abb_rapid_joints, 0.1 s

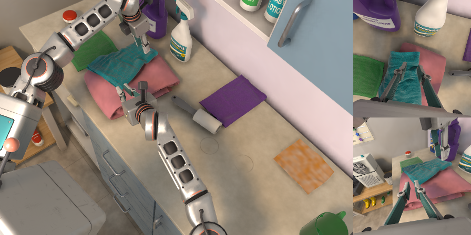R joints 121 -5 -86 71 -92 37 -11, 644 322 144, 20 88 -43, 98 -22 0, 15. L joints 137 27 -105 30 -114 112 -36, 830 444 142, 25 1 -97, -3 -100 -2, 35. Torso joints 133. Camera 275 -238 1050, 41 34 -85, 73 -67 8
T_ROB_R: MoveAbsJ [121.4,-5.0,-85.6,71.0,-91.5,36.9,-10.7], vmax, fine, tool0;
T_ROB_R: g_MoveTo 14.9;
T_ROB_L: MoveAbsJ [136.9,26.8,-104.6,30.1,-114.3,112.4,-36.1], vmax, fine, tool0;
T_ROB_L: g_MoveTo 34.9;
Set_torso [133.0];

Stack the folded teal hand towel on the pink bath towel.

T_ROB_L: MoveAbsJ [135.5,23.1,-106.9,29.0,-116.8,111.6,-34.0], vmax, fine, tool0;
T_ROB_L: g_MoveTo 31.9;
